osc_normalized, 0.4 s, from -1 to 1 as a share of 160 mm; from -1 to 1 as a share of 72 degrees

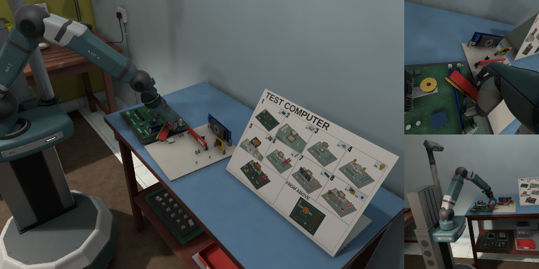R 352 488 25, -30 0 -95, 78 57 -25, 26, tips 16 18 106, 16 75 108, 6 44 75. Base. Camera 1234 -16 735, -64 49 -59, 61 79 0

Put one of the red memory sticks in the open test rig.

[-0.006, 0.002, -0.026, 0.000, 0.000, 0.000, 0.48, 0.003, 0.013, 0.000, 0.003, -0.016, 0.002, 0.000, 0.000, 0.000, 0.000, 0.000, 0.000]
